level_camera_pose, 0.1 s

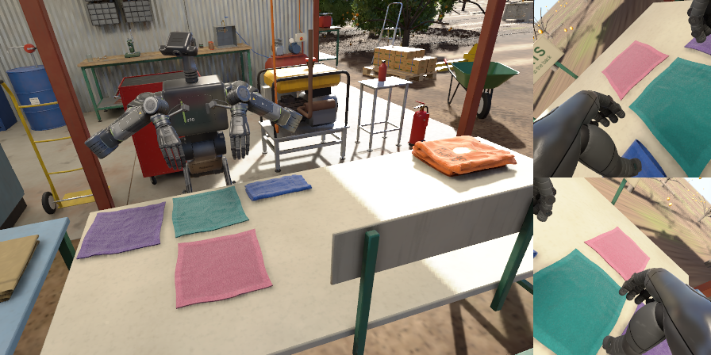R -364 513 1100, 6 100 1, 45 -2 -89, 65, tips 15 7 124, 21 87 125, 4 87 125, -13 87 122, -28 89 109. L -151 514 1156, -5 100 -2, -5 2 100, 64, tips 15 -7 125, 21 -86 125, 4 -87 125, -12 -87 122, -28 -89 109. Base. Camera 1516, -3 48 88, 100 6 0
R409628525506600501545498411065t500500500i500500500m500500500r500500500l500500500 L462628539495600498495502600064t500500500i500500500m500500500r500500500l500500500 B500500500

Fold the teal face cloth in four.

R409628525506600500545498411065t500499501 L463628539495600498495502600064 B501469500
